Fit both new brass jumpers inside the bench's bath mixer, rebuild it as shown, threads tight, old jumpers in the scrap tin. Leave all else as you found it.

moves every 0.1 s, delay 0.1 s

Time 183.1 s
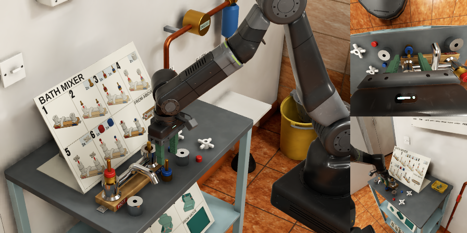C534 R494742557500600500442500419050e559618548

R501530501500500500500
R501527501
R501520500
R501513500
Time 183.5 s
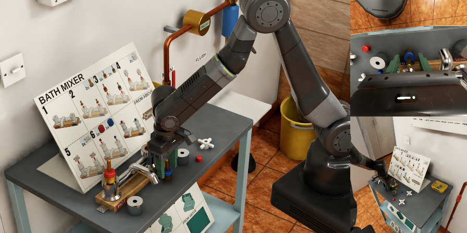C534 R494755557500600500442500419050e550623547

hold
hold
R501499500500500500460
R501500500500500500460
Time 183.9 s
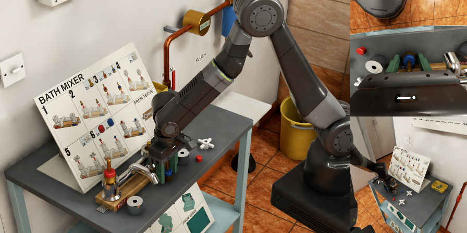C534 R494758557500600500442500419050e547625547

R501500500500500500460
hold
R501499500500500500460
R501499500500500500490
R501499500500500500490
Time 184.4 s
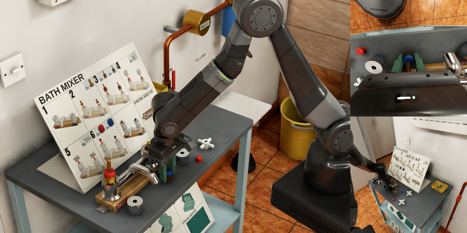C534 R494759557501600500442500419030e547625547

R501499500500500500490
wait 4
R501493501
R501485501500499500500
R499474502500495501500
R497465503500490500500
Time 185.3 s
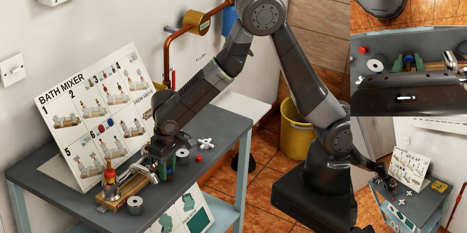C534 R494756557501600500442501418030e549624547

R496466505500486500500
R495472506500483500500
R494477506500482500500
R494480506500482500500
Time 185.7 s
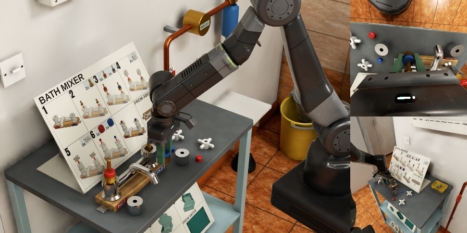C534 R492742559500600500460500408030e557619549

R494483507500482500500
R494485506500483500500
R494486506500483500500
R494487506500482500500
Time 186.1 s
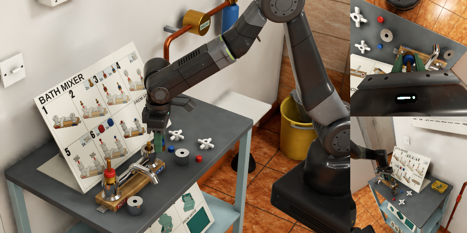C534 R488735562500600500486500401030e559618550

R495489506500482500500
R494490506500483501500
R495491506500483500500
R495492506500482500500
